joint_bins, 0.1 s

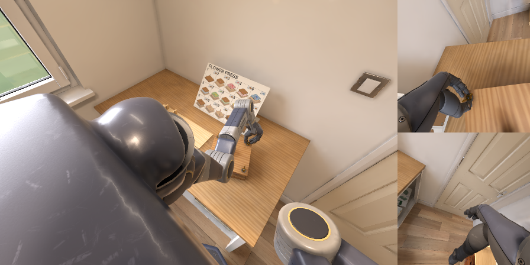R joints -46 68 81 127 -41 -98 -67, 421 -256 1134, 0 0 -100, 100 0 0, 96, tips 15 -12 123, 21 106 124, 4 106 125, -13 107 122, -28 104 102. L joints 16 41 21 48 8 -74 -60, 573 370 893, -18 8 -98, -88 42 20, 16, tips 18 -31 125, 23 -63 126, 6 -62 125, -10 -41 63, -22 -39 57. Torso joints 730. Base. Head 58 50. Camera 75 67 1587, 34 54 -77, 85 -53 0

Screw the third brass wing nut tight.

128 128 128 128 128 128 128 255 128 128 128 128 128 128 128 128 128 128 128 128 128 128 128 118 120 131 144 111 133 176 44 128 128 128 128 128 128 128 128 128 128 128 128 128 128 128 128 128 128 128 128 128
